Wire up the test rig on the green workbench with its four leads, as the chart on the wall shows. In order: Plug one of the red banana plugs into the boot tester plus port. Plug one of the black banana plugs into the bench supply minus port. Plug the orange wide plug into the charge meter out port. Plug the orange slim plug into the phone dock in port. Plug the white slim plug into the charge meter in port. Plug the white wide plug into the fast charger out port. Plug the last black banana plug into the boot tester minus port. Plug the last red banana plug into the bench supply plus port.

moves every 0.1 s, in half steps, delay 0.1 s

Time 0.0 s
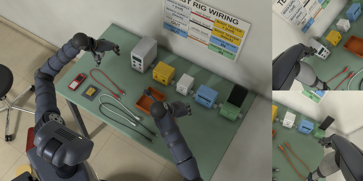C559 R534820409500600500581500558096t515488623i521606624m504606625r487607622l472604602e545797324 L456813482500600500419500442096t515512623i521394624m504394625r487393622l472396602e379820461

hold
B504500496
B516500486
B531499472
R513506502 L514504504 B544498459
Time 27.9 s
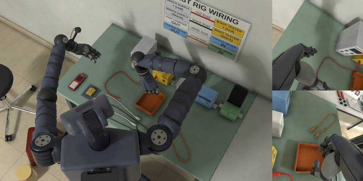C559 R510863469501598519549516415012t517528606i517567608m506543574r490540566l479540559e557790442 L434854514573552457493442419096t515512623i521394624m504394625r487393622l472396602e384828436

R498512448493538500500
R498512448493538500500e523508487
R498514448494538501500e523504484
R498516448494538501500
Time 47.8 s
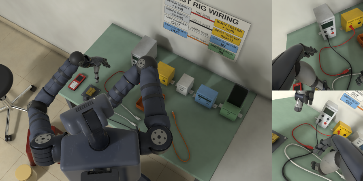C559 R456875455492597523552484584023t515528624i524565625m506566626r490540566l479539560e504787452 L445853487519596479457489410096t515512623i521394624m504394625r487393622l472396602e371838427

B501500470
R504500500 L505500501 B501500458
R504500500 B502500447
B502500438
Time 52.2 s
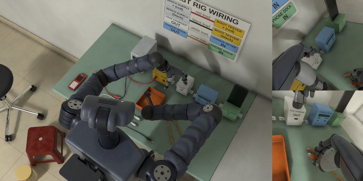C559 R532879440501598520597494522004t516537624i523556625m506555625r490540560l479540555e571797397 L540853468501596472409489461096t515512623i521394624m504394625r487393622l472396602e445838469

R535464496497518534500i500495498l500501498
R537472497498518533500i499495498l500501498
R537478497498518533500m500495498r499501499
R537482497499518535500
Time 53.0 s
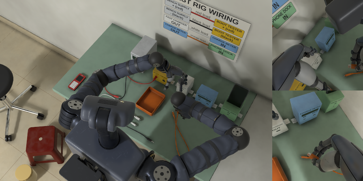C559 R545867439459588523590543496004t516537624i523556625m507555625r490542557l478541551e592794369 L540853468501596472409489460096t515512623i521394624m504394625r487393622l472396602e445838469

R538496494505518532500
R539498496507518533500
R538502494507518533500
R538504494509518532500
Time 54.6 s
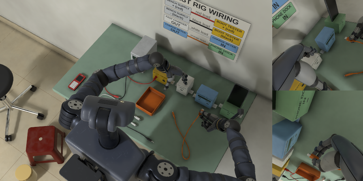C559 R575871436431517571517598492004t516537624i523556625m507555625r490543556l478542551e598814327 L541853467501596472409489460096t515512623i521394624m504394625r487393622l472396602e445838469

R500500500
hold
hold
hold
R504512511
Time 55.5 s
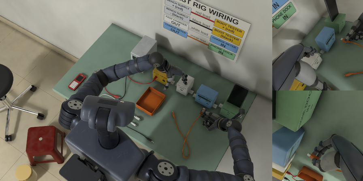C559 R578877441430515570516599494004t516537624i523556625m506555625r490543556l478542551e598818331 L540853467501596472409489460096t515512623i521394624m504394625r487393622l472396602e445838469

R519526533502498499500e495516542
R519514528e495510535
R515506522
R509502511t500514495
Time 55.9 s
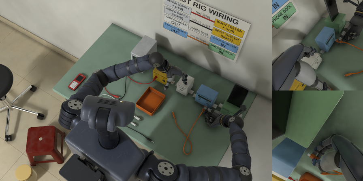C559 R582882448429515569516599496003t516537624i523556625m506554625r490543556l478542551e596822341 L540852467501596472409489460096t515512623i521394624m504394625r487393622l472396602e445838469

Rt500515495i499494498
Rt500517494i499493498m500494497
hold
hold
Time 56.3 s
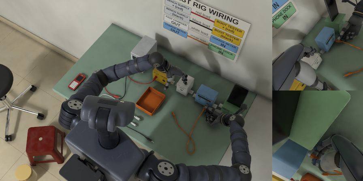C559 R582882449429515569517599495003t516537624i523556625m506554625r490543556l478542551e596822342 L540853467501596472409489461096t515512623i521394624m504394625r487393622l472396602e445838469

R501504502502500499500
R504504502505498497500
R504504502507498496500
R504506502507498496500
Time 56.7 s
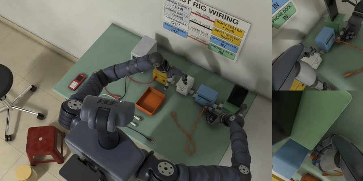C559 R583882449429515569518598498003t516537624i524556625m506554625r490543556l478542551e596823342 L540853467501596472409489460096t515512623i521394624m504394625r487393622l472396602e445838469

R504506502
R505506504
R506506506
R504504507
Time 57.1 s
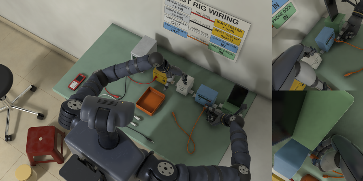C559 R583882450429515569520598500003t516537624i523556625m506553625r490543556l478542551e596823342 L540852467501596472409489460096t515512623i521394624m504394625r487393622l472396602e445838469

R503504505
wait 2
Rt502527488i498488495m499491495l500500501
Rt504536481i497483492m499486492
Rt504537480m499486491
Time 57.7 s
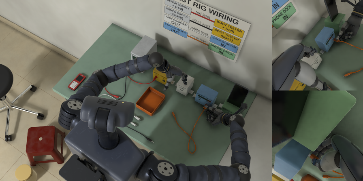C559 R583882450429515569520598500003t516537624i524556625m506553625r490543556l478542551e596823343 L540852467501596472409489461096t515512623i521394624m504394625r487393622l472396602e445838469

Rt504538480i495482492m500485492l501500500
Rm502485491
hold
hold
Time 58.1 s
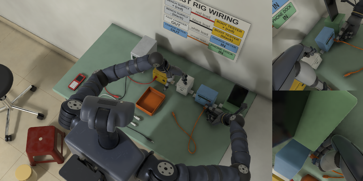C559 R583882450429515568520598500001t516537624i518555625m505553625r490543556l478542551e596823343 L540852467501596472409489460096t515512623i521394624m504394625r487393622l472396602e445838469

R504504502501500502500
R505504504502500503500
R506504506503500505500
R505504509504502507500
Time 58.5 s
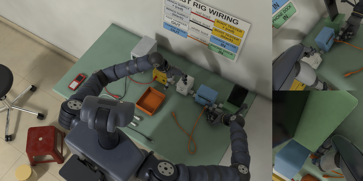C559 R584882450428513568519598501001t516537624i517554625m506552625r490543556l478542551e595824343 L540852467501596472409489460096t515512623i521394624m504394625r487393622l472396602e445838469

R507504512504502507500
R508504514
R509504516
R510504517
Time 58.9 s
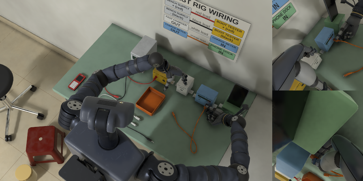C559 R584882451428509569515599502001t516537624i517554625m506552625r490543556l478542551e595826344 L540852467501596472409489461096t515512623i521394624m504394625r487393622l472396602e445838469

R511504519
R512504521503502501500
R513504523
R513504523
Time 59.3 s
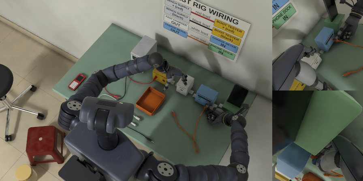C559 R584882451428509568515599502001t515537624i517554625m506552625r490543556l478542551e594826345 L540852467501596472409489461096t515512623i521394624m504394625r487393622l472396602e445838469

hold
hold
hold
hold
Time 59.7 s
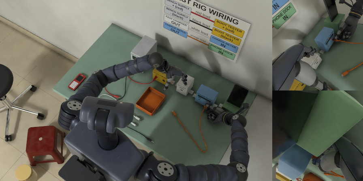C559 R585882452428510568515599502001t515537624i517554625m506552625r490543556l478542551e594826346 L540852467501596472409489460096t515512623i521394624m504394625r487393622l472396602e445838469

hold
hold
R507502512
R504502507
R502500503
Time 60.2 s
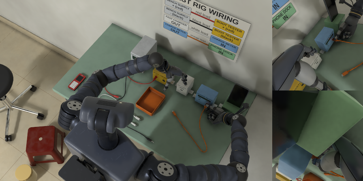C559 R585882452428510569515599502001t515537624i517554625m506552625r490543556l478542551e594826346 L540852467501596472409489460096t515512623i521394624m504394625r487393622l472396602e445838469

R500500500t504530486m499487492
R500500500t501510497i501495499m500495498
R503500501t499499500i499501500m499500500
Rt498498500i499503500m499502500
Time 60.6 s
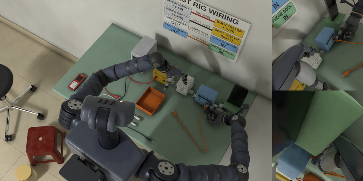C559 R585882452428509569515599502002t517537624i518554625m507552625r490543556l478542551e595826344 L540853468501596472409489460096t515512623i521394624m504394625r487393622l472396602e445838469

Rt499497499i499503499m500503499 L502500499
Rt500497499i499504499m500504499
Rt500497500i501507500m500509499r500498503l501498502
Ri505509501m500509500r500499503l500499503 L501502502
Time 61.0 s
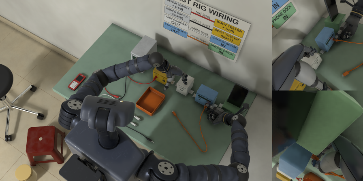C559 R585881452428509569515599503008t515533624i517557625m506555625r490543556l478542551e595826344 L540852467501596472409489460096t515512623i521394624m504394625r487393622l472396602e445838469

Ri505509501m501509500r500498506l500498506
R503508498i506505500m501509500r500499504l500500504
R503506498501500502500t500501500i503498500m501510500l500500502 L502502503
R503508498i501495500m501510501r500500502l500500502
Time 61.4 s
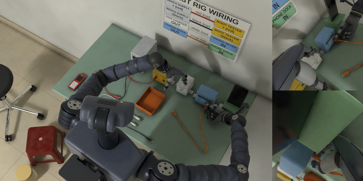C559 R584880452428509569515599503016t515531624i522567625m506558624r490541562l478540556e595825344 L540852467501596472409489461096t515512623i521394624m504394625r487393622l472396602e445838469

R507508496i501494500r500500502
R519506485i501494500r500500502
R529498470499500498500m501509502r500500502l501500501
R519474450492500491500i500494499
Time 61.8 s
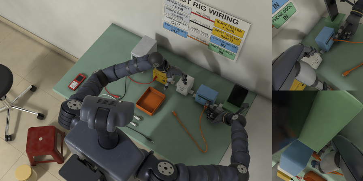C559 R585880451428509569515599503016t515532624i524565626m506561624r490541564l478540558e595825344 L540853468501596472409489460096t515512623i521394624m504394625r487393622l472396602e445838469

R496444438486500483500i499496499m501507501
R476422435483500478500i499501500m500498500r500499501l500499501
R468420437482500476500m499494500
R474436451484500479500m499493499
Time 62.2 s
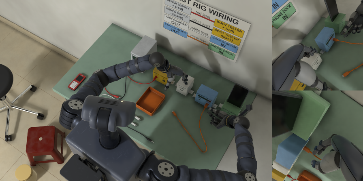C559 R586871440430523568526596494017t515532624i524559625m507569626r490541566l479540559e599814331 L541853467501596472409489461096t515512623i521394624m504394625r487393622l472396602e445838469

R482456464488500486500i500501500
R492478482493500495500
Rm500499500
R500498500500500500500
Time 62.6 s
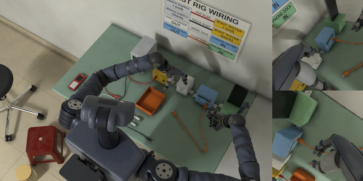C559 R582861431434537566536592485014t515532624i524561626m506562625r490540566l479539560e599806324 L541853468501596472409489461096t515512623i521394624m504394625r487393622l472396602e445838469

hold
hold
hold
hold
hold
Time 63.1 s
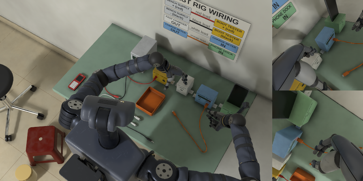C559 R582861431434537566536592485014t515532624i524561626m506561625r490540566l479539560e599806324 L541853468501596472409489461096t515512623i521394624m504394625r487393622l472396602e445838469

R499498498
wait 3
Rt500499500i500502500
Rt499489502i499513503m499493494
Rt500474502i497529502m499482476
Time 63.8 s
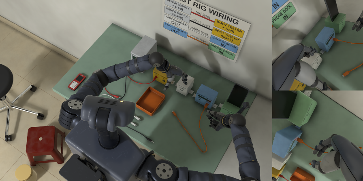C559 R582861431434537566536592485015t515532624i524562626m506561625r490540566l479539560e599806324 L540853468501596472409489460096t515512623i521394624m504394625r487393622l472396602e445838469

Rt500464500i494537499m499483461
Rt501466497i495530496m501490462
Ri494516496m501500475
Rm501501488
